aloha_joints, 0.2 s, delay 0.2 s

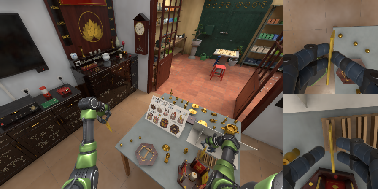R joints 49 24 60 43 -85 75, 499 -583 946, 12 -7 -99, -66 -75 -3, 16, tips 0 -17 145, 12 16 147, -12 16 147. L joints 0 28 101 25 -96 137, 651 190 1216, 10 10 -99, 65 -76 -1, 0, tips 0 7 145, 12 -8 146, -12 -8 146. Torso joints 822. Base. Head -6 38. Camera 121 -12 1841, 78 -9 -62, -11 -99 0
[0.006, 0.492, 1.764, 0.435, -1.672, 2.394, 0.00, 0.000, 0.007, 0.145, 0.012, -0.008, 0.146, -0.012, -0.008, 0.146, 0.861, 0.426, 1.044, 0.743, -1.489, 1.308, 0.12, 0.000, -0.017, 0.145, 0.012, 0.016, 0.147, -0.012, 0.016, 0.147, 0.822, 0.000, 0.000, 0.000, -0.110, 0.660]

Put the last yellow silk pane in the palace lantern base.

[0.006, 0.492, 1.764, 0.435, -1.673, 2.394, 0.00, 0.000, -0.006, 0.139, 0.012, 0.005, 0.141, -0.012, 0.006, 0.140, 0.863, 0.437, 0.981, 0.752, -1.448, 1.270, 0.13, 0.000, -0.017, 0.145, 0.012, 0.016, 0.147, -0.012, 0.016, 0.147, 0.822, 0.000, 0.000, 0.000, -0.110, 0.660]
